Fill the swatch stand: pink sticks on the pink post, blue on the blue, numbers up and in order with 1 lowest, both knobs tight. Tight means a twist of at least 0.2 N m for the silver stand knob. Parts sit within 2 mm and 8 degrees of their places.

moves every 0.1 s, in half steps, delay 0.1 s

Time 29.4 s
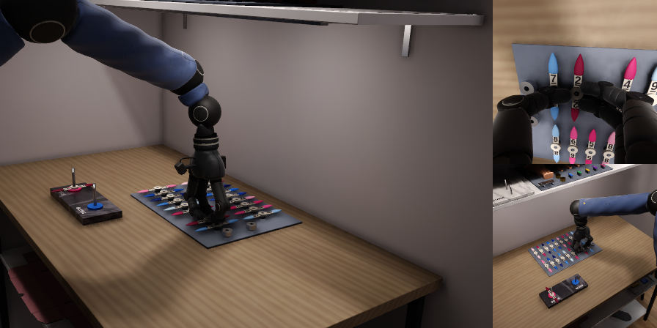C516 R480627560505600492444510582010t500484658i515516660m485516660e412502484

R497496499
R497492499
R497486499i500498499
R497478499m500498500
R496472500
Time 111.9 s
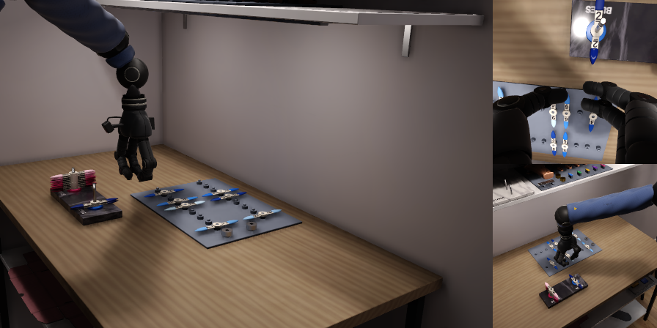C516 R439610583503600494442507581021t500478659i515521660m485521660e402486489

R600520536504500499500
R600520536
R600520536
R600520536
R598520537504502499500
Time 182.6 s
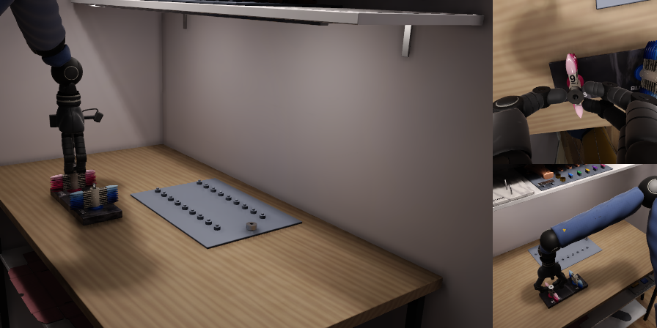C516 R387612602499600499556500417024t500476658i515522660m485523660e397482501

R497496497502396499500
R497496497500396500500e485484506
R497496497499398498500
R497496497500398500500
R497496497500422500500
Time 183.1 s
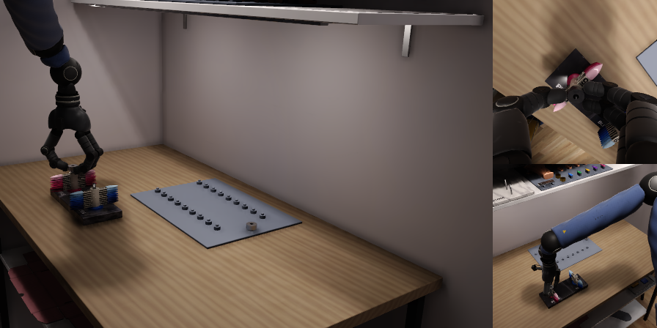C516 R387611602500600500600500503024t500476658i515522660m485523660e392475502

R499496498500462500500
R499498498
hold
hold
R497496499
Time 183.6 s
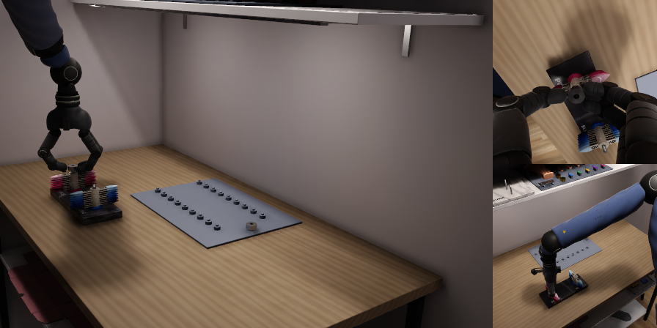C516 R387612602500600500599500512024t500476658i515522660m485523660e391474502

Rt500505500i500495500m500496500
R496494501500504500500e514516499
R496494501500506500500m500496500e523524498
R498496501t500498501i500501500m500496501e525528497
R497496499500504500500t500499500i500499499m500499500e523524498
R497496499500504500500t500502498i500497498m500499499e514516499
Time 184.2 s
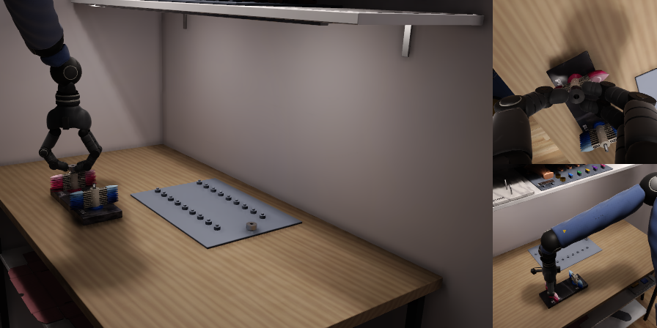C516 R387611602499600500600501509018t500479659i515520660m485518660e395479501

R497496499500514500500t500504498e509510501
R498498501500548500500t500502499i500497499
R498496501500582500500i500498500
R498496501500600500500t500502499
R498498501499604498500i500497499m500498499e524528501
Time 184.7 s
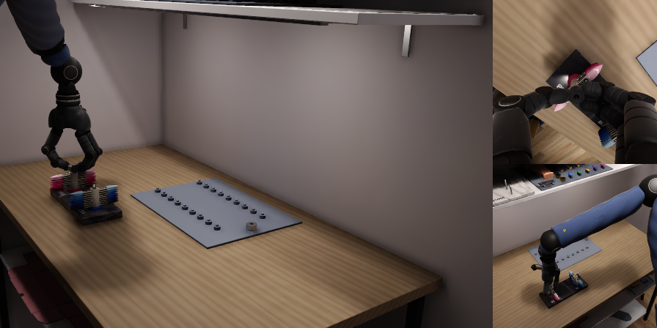C516 R387611603499600500591501459016t500480658i515518660m485518659e397482500

R498498501499604498500t500504498
R500498500502602499500i500496498
R500496500502602499500m500498499
R499496498500604500500t500505498i500495498m500496499
R499496498500602500500e520528501
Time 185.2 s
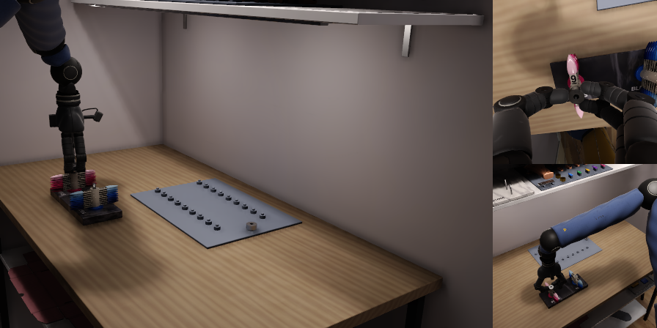C516 R387611603500600500521500402014t500480658i515517659m485517659e402487500

R499496498500596500500t500506498e516522498
R501496497500594500500e506510500
R499496498500596500500i500496499
R499498498500600500500
R500498496502600499500
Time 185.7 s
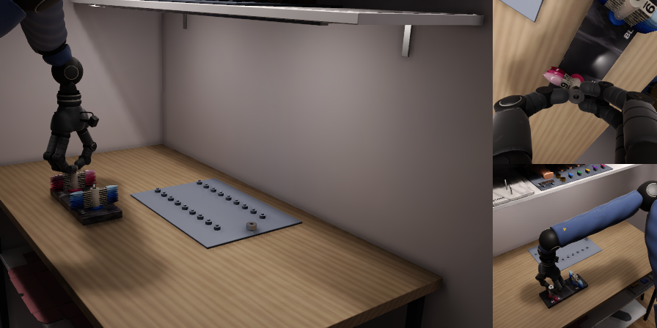C516 R388611603500600500431500427013t500481658i515516659m485517659e404491499

R500498496502600499500
R499498496500598500500
R499498496500598500500
R498498494500598500500e518526497
R496498495500600500500
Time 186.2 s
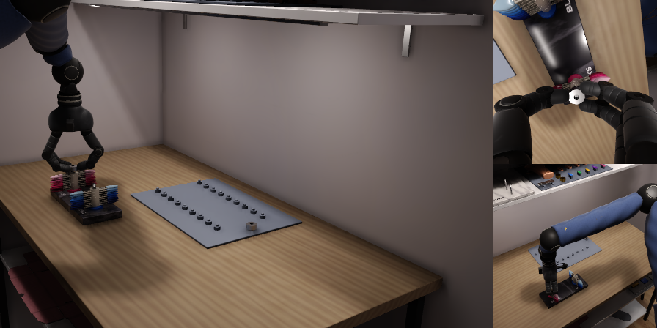C516 R388611602500600500400500508013t500481658i515516660m485517659e408495498

R496498495500600500500
R496498495500598500500
R496498495500598500500
R496498495500598500500e514526499
R495498498500598500500
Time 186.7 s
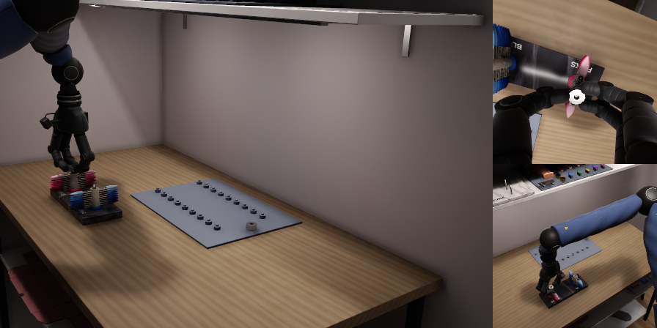C516 R388611602500600500443500582013t500481658i515516660m485517659e410499498

R495498498502598499500
R495498498502600499500
R495498498500600500500
R495498498500598500500e511520502
R496498500500598500500
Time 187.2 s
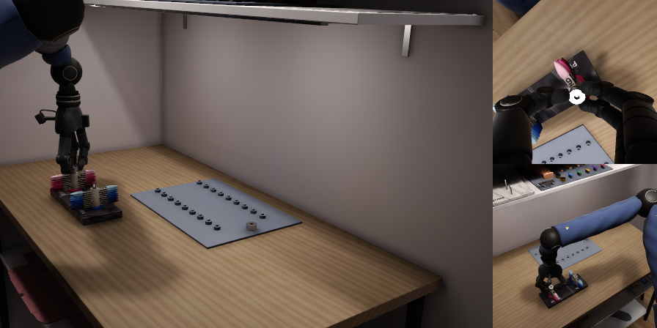C516 R387611602500600500529500596013t500481658i515517660m485517659e412503498

R496498500500578500500
R496498500500540500500
R497498499
hold
hold
R497498499500496500500t500502499i500498499m500498499
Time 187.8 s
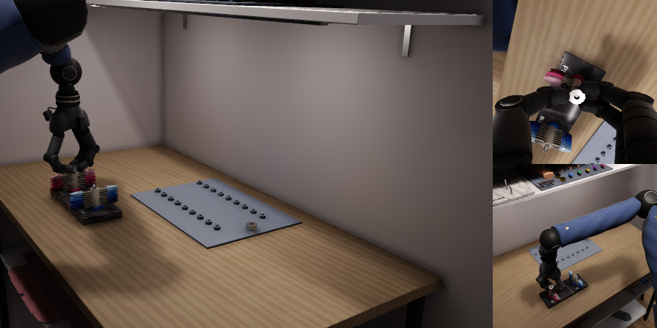C516 R387611602500600500553500585013t500481658i515517660m485517659e413504498

R497498499500494500500t500500501i500499500m500499500e496492500
R497498499500494500500t500498500i500501500m500502500
R497496499500490500500t500497500i500503500m500503500
R499498498500458500500t500496500i500504500m500504500
R499498498500424500500t500497500m500503500
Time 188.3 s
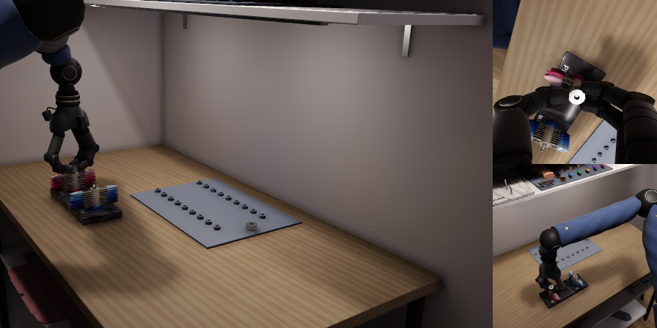C516 R387611602499600500540500592019t500478658i515519660m485520659e411502498

R499496498500406500500
R499496498502402499500t500499500i500502500e497494497
R499496498502400499500
R500496500499400498500
R500496500499402498500m500501500e493490505
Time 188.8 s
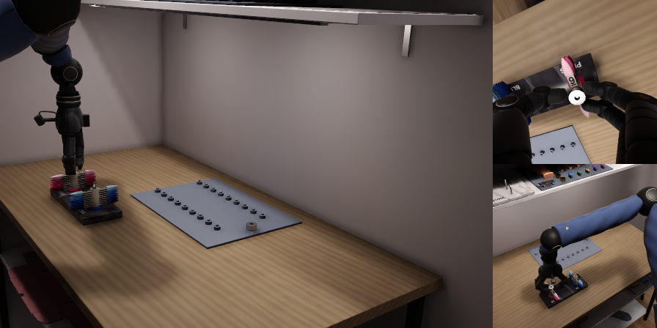C516 R388611602500600500455500589023t500476658i515522660m485522660e409498498

R498496501500402500500
R500498500500402500500
R500496500500402500500
R498496501500400500500e493490503
R498496501500400500500
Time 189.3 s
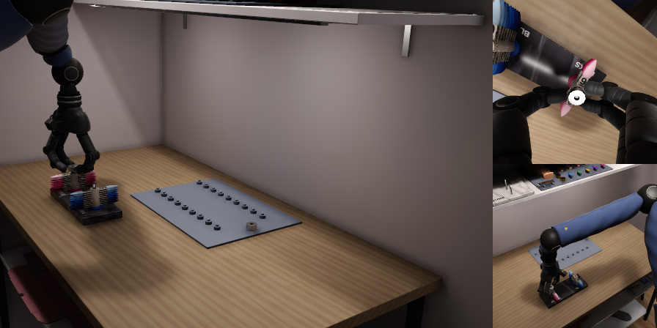C516 R388611602499600500405500530024t500476658i515522660m485523660e406494498

R498498501500402500500
R498496501500402500500
R496496501501402497500e491488506
R496496501502402499500
R496496501500400500500
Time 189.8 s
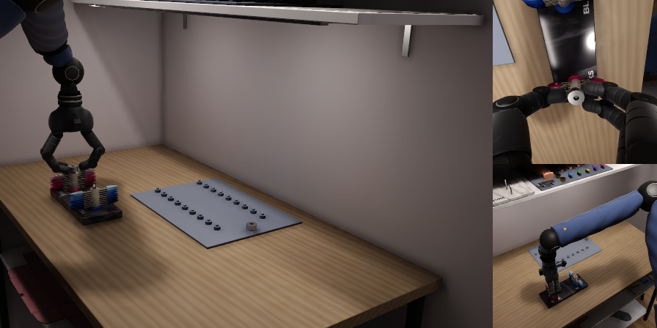C516 R388611603500600500422500437024t500476658i515522660m485523660e403489499

R497496499500398500500
R496496500500396500500
R496498500500396500500
R496496500500398500500e490486506
R496496500502398499500
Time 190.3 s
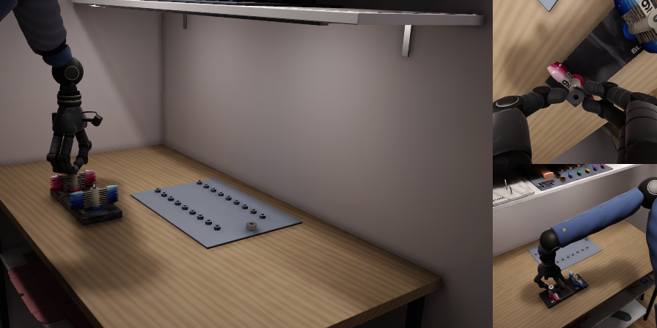C516 R387611603499600499504499400024t500476658i515522660m485523660e398483501

R497496497502396499500
R497496497499396498500
R495496498499396498500
R495498498500396500500
R497498497500398500500e486486503
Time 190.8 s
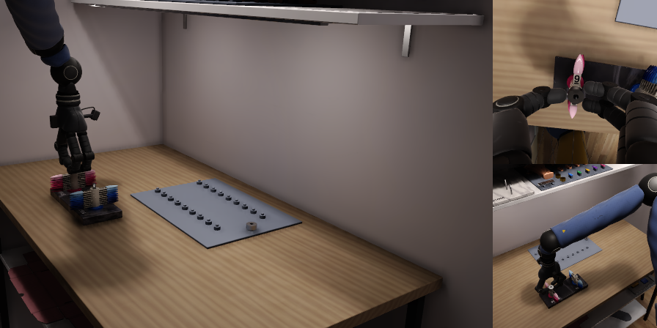C516 R387612603500600500583500445024t500476658i515522660m485523660e393476502

R497496497500398500500
R497496497500398500500
R497496497500426500500
R499496498500466500500
hold
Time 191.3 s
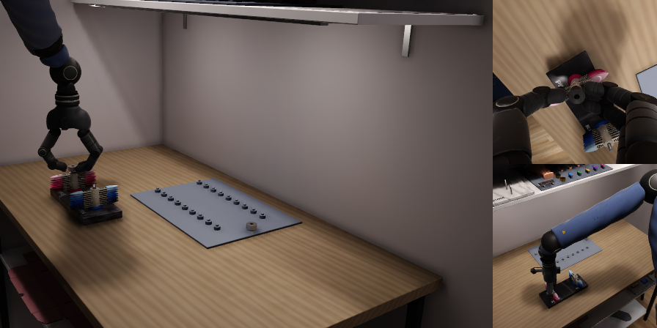C516 R387611602500600500599500511024t500476658i515522660m485523660e388472503

hold
R497498499500504500500t500502500i500498500m500499500e517516500
R496498500500506500500t500505500i500495500m500496500e525524497
R497498499500506500500t500505500e526528496
Rt500504500i500495500m500496500e522524496
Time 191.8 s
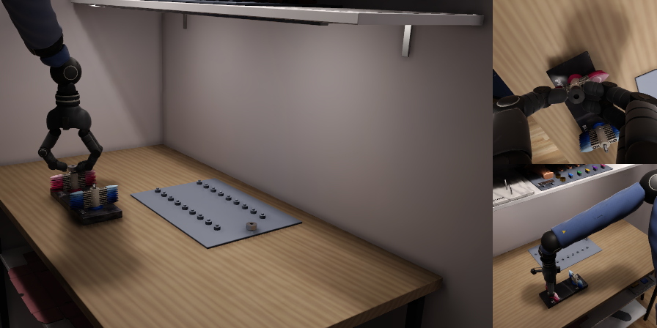C516 R387612602500600500600500509018t500479659i515519660m485520660e392475502

R497496499500504500500t500498500i500501500m500496500
R497498499500512500500t500500499i500498499m500499500
R497498499500544500500t500503498i500497498m500498499
R498498501500580500500t500505497i500495498
R498498501500600500500i500496498m500498498
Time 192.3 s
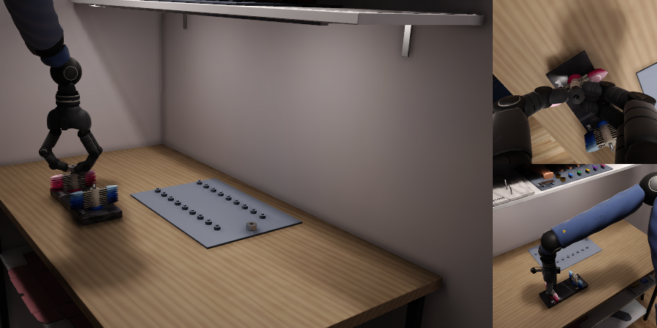C516 R387612603499600500598501478016t500479658i515518660m485518660e395478501

R498496501500602500500m500497498e527530498
R498496501500602500500t500505498
R500498500500604500500t500506498i500495498m500496499
R500496500499604498500
R499496498499602498500
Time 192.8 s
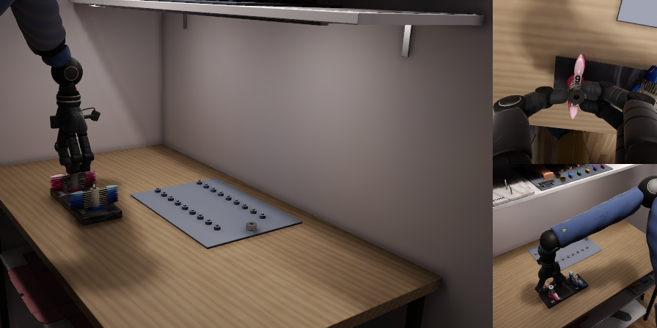C516 R387612603499600500549500413015t500480658i515518660m485518659e400484501

R499496498502602499500e524532495
R499498498502604499500
R501498497500602500500
R499498498500598500500
R499498496500594500500e506510498
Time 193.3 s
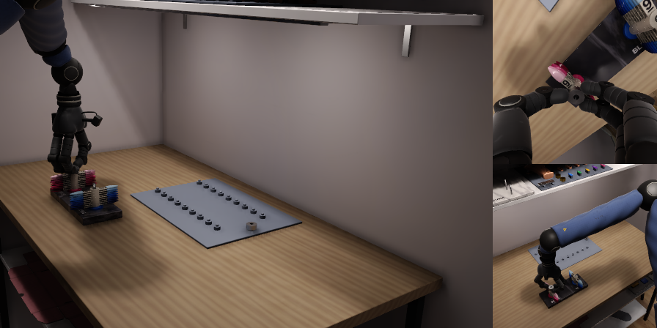C516 R388612603500600500460500408015t500480658i515517660m485518660e404490500

R499498496500594500500
R499496496500598500500
R499498496500600500500
R498498494500600500500
R498498494500600500500
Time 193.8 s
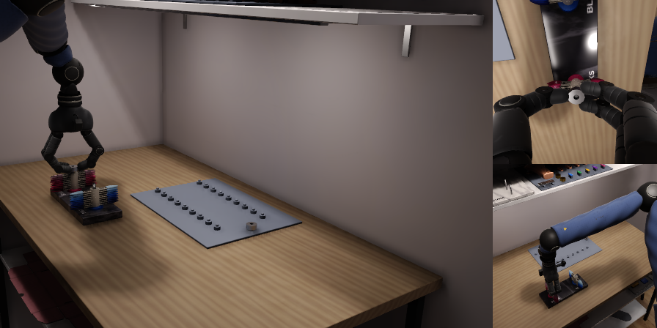C516 R388612603499600500404499472015t500480658i515517660m485518660e406493499

R497498497502600499500e518526497
R496498495500598500500
R496498495500598500500
R497498497500598500500
R497496497500598500500e514524499
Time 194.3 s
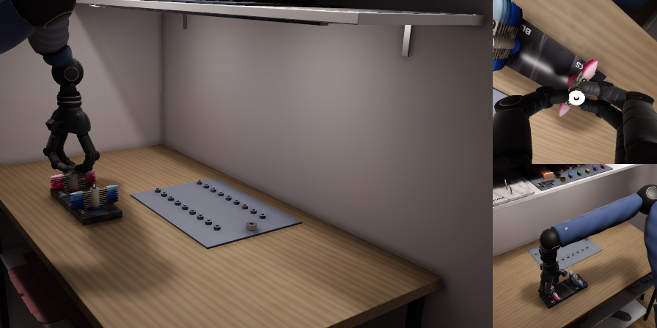C516 R388612602500600500418500558013t500481658i515516659m485518660e409497498

R497496497500598500500
R496498500500600500500
R496496500500598500500i500497499m500495497
R496496500500598500500e511522502
R496498500500598500500
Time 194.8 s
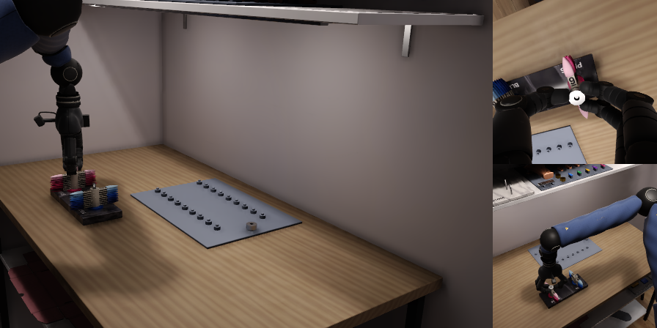C516 R387612602500600500493500600013t500481658i515516659m485518660e411501498

R497498499500600500500
R497496499500578500500
R497496499500540500500
hold
hold
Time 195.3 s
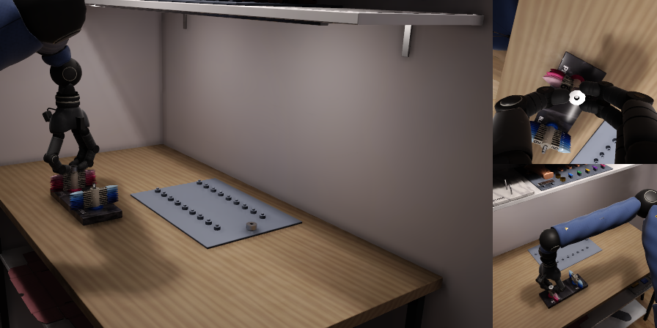C516 R387612602500600500553500585013t500481658i515516659m485518659e412503498

R499496498500496500500t500503498i500498499m500497498
R499496498500492500500t500501500i500499500m500499500e496492500
Rt500499500i500501500m500501500e496492500
R499496496502488499500t500498500i500502500m500502500
R499498498502458499500t500497500i500503500m500504500
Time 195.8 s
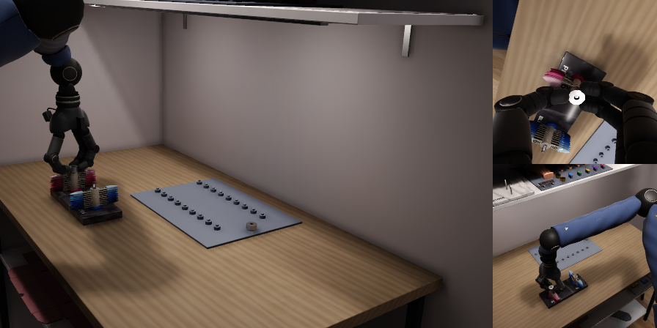C516 R387612602500600500550501586015t500480658i515517660m485519660e411501498

R499498498500424500500t500497500i500503500
R499496498500404500500t500497500m500503500
R499496498500400500500m500501500
R499496498499402498500t500499500e494492502
R500498500499402498500i500502500
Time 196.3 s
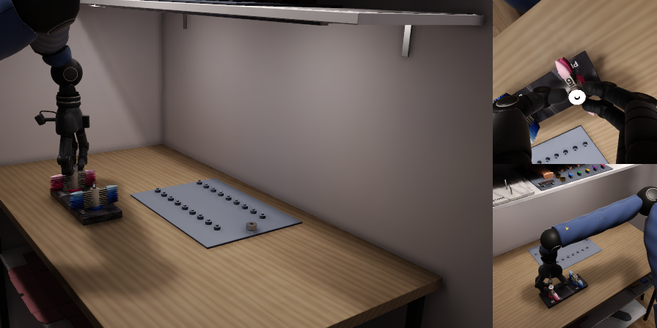C516 R387612602500600500480500598022t500476658i515521660m485522660e409498498

R500496500500402500500
R500496500500402500500
R500496500500402500500
R498496501500402500500
R498496501500402500500e495490504
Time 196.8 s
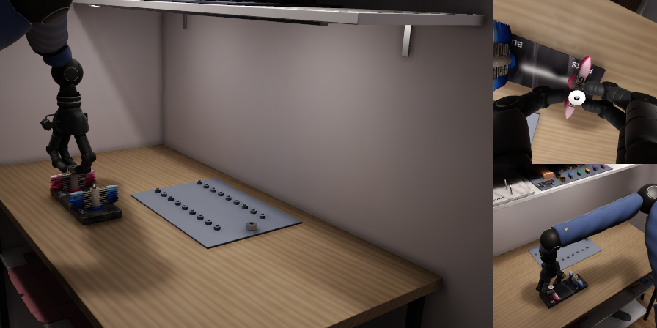C516 R388612602500600500408500539024t500476658i515523660m485522660e406493498

R498496501500400500500
R498498501500398500500
R498498501499398498500
R496496501502398499500
R496494501502398499500e490488502
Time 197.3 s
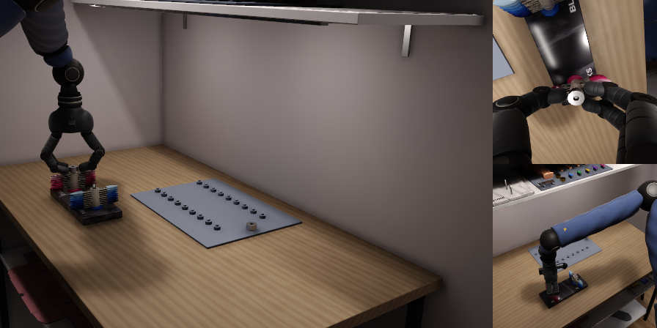C516 R388612602500600500413500451024t500476658i515523660m485522660e402488500

R498496501500398500500
R497498499500398500500
R496498500500396500500
R496496500500396500500
R496494500500398500500e487486505
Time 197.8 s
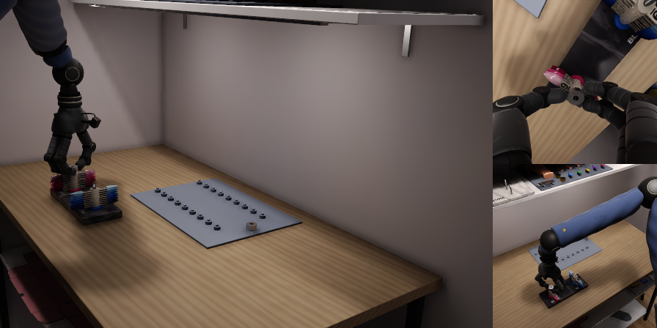C516 R388612603499600499488499401024t500476658i515523660m485522660e398482501

R496496500502398499500
R495498498502398499500
R495496498499398498500
R497496497499398498500
R495496498500396500500
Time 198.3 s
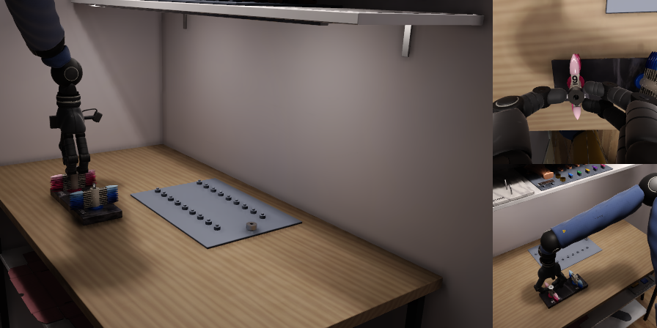C516 R387612603500600500565500424024t500476658i515523660m485522660e392476502

R496496495500398500500
R499496496500398500500
R499496496500402500500e486486508
R497496499500434500500
R497498499500472500500
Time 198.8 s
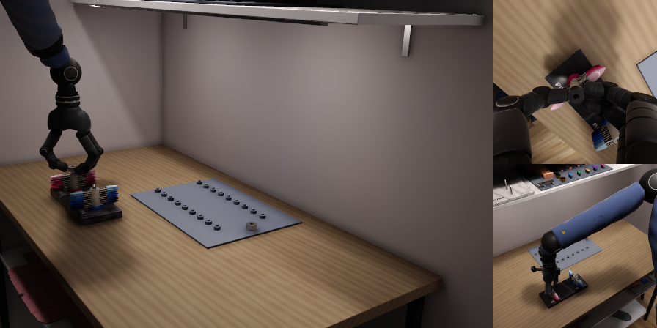C516 R387612602500600500600500507024t500476658i515523660m485522660e387470504

hold
hold
R497496499500504500500t500503500i500497500m500497500e514514497
R497494499500506500500t500505500i500495500m500496500e521520494
R499496498500506500500i500495500m500496500e518518497
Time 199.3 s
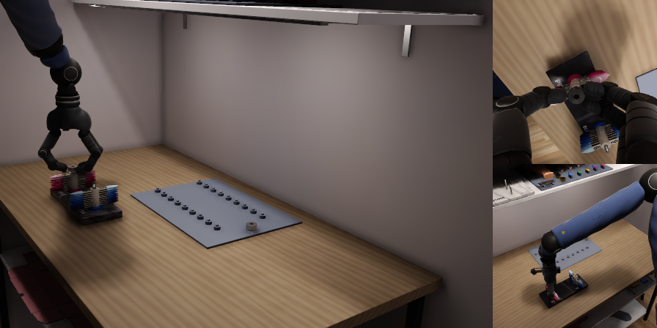C516 R387612602500600500600500508021t500478658i515521660m485521660e388472503

R500496500500504500500t500504500i500495500m500496500
R497496499500504500500t500499499i500500499m500501500
R497498499500512500500t500502498i500499498m500499499
R498498501500544500500t500504497i500497497m500498498
R498498501500580500500t500502499i500498499m500499499
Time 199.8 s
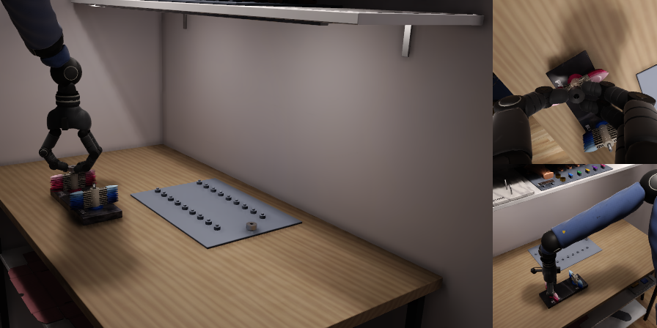C516 R387612602499600500600501492015t500480657i515518659m485518659e390474503

R500496500502598499500m500499500
R500496500500602500500t500502499i500498500m500499500
R500496500500604500500t500504499m500498500
R500498500500604500500
R500498500500602500500t500505498i500497499m500497499
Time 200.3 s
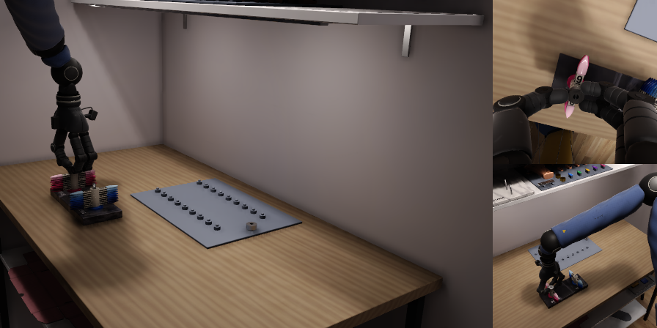C516 R387612603500600500562500422015t500480658i515517659m485517659e395480501

R500498500500602500500e525532499
R501498497500602500500t500506498i500496499m500496499
R501498497500602500500
R501498497500604500500
R501498497500604500500
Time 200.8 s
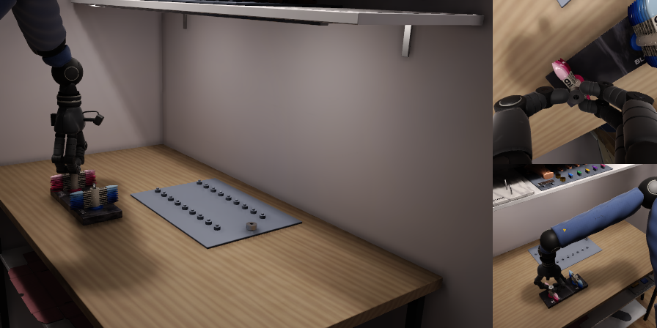C516 R388612603500600500475500403013t500481658i515516659m485517659e401486500

R500498496500602500500
R500498496500602500500
R499498496500602500500e523530498
R499498496500602500500
R498498494500602500500
